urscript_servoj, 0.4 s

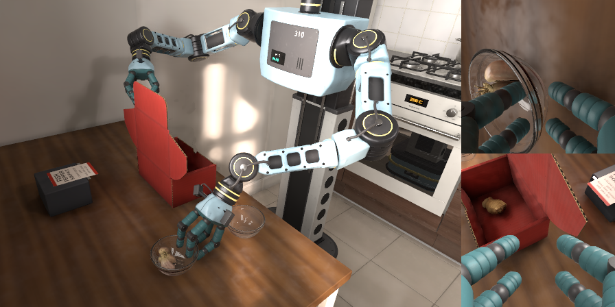R joints 24 61 -16 104 95 -71 48, 511 -250 213, 32 63 -71, 89 -46 0, 31, tips 19 -23 132, 19 24 131, -19 24 131, -19 -24 131. L joints 48 41 -67 79 30 -48 50, 644 243 32, 65 0 -76, -76 0 -65, 17, tips 19 16 131, 19 -17 131, -19 -15 131, -19 15 131. Torso joints 660. Base. Camera 949 720 588, -57 -67 -48, -78 62 6
servoj([0.4149, 1.0577, -0.2817, 1.8206, 1.6629, -1.2464, 0.8352]) # right
rq_move(185) # right
set_thumb([0.019, -0.023, 0.132]) # right
set_index([0.019, 0.024, 0.131]) # right
set_middle([-0.019, 0.024, 0.131]) # right
set_ring([-0.019, -0.024, 0.131]) # right
servoj([0.8441, 0.7085, -1.1777, 1.3862, 0.5293, -0.8371, 0.8740]) # left
rq_move(217) # left
set_thumb([0.019, 0.016, 0.131]) # left
set_index([0.019, -0.017, 0.131]) # left
set_middle([-0.019, -0.015, 0.131]) # left
set_ring([-0.019, 0.015, 0.131]) # left
set_torso([0.660])
set_base([0.000, 0.000, 0.0000])

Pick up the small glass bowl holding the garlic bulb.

rq_move(184) # right
set_thumb([0.019, -0.024, 0.131]) # right
set_index([0.019, 0.023, 0.132]) # right
set_middle([-0.019, 0.023, 0.132]) # right
set_ring([-0.019, -0.023, 0.132]) # right
rq_move(243) # left
set_thumb([0.019, 0.010, 0.131]) # left
set_index([0.019, -0.011, 0.131]) # left
set_middle([-0.019, -0.007, 0.131]) # left
set_ring([-0.019, 0.008, 0.131]) # left
set_base([0.000, 0.000, 0.0003])
